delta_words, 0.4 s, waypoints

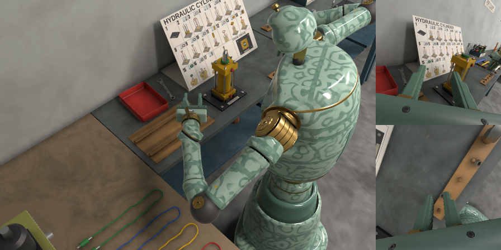R 414 1172 1550, -16 96 21, 98 17 -6, 18. L -18 1035 1113, 5 3 100, 100 0 -5, 44. Base. Camera 1271, -3 73 68, 100 4 0

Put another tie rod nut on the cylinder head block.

R right 79 down 29 away 23 tipaway 9 ccw 39 tipright 8 L left 1 ccw 1 B500500500
